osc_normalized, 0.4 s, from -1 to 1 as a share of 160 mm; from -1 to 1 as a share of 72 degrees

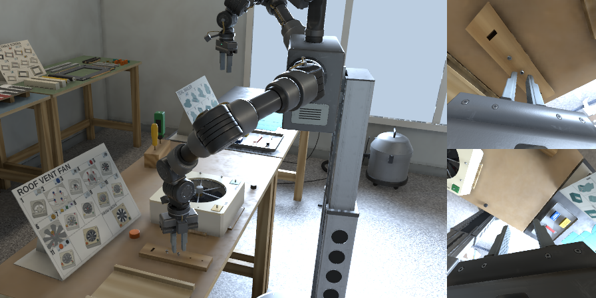R 401 -324 456, 0 0 -100, 61 -79 0, 48. L 418 452 49, 0 0 -100, -86 -51 0, 20. Base. Camera 120 1633 878, 13 -92 -38, -99 -15 3

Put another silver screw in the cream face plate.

[0.000, 0.000, 0.000, 0.000, 0.000, 0.000, 0.13, 0.004, -0.003, -0.097, 0.001, 0.002, 0.000, 0.64, 0.000, 0.000, 0.000]
